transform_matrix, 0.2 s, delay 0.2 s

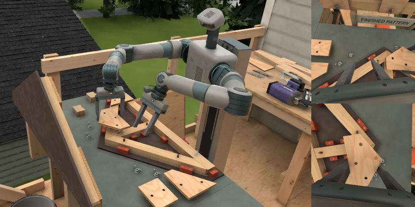R 673 88 106, 0 -1 -100, 100 -8 0, 113. L 591 312 161, 42 6 -91, 38 -92 12, 62. Base. Camera 1085 1395 977, -40 -77 -49, -91 41 9
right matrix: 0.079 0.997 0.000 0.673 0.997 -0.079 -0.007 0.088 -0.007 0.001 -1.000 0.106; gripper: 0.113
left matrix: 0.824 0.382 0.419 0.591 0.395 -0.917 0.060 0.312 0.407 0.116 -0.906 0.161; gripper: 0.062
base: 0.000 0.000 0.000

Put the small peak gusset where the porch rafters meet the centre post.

right matrix: 0.078 0.997 0.001 0.651 0.997 -0.078 -0.002 0.142 -0.002 0.001 -1.000 0.087; gripper: 0.103
left matrix: 0.824 0.382 0.419 0.591 0.394 -0.917 0.060 0.312 0.407 0.116 -0.906 0.161
